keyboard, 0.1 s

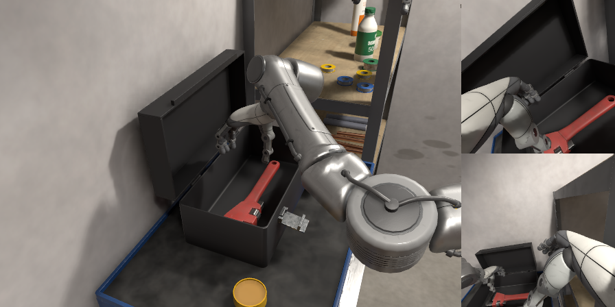R 335 202 923, -57 68 -46, -72 -15 68, 104, tips 9 -10 133, 25 112 135, 7 113 135, -11 113 131. L 18 486 744, -5 100 2, 87 5 -48, 80, tips 11 -4 134, 25 -97 136, 7 -104 136, -11 -105 131. Camera 1624, -3 55 83, 100 5 0

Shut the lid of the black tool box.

L> a2 r22 w2 i1 e1 j1 x1 middle 0 1 0 ring 0 2 0
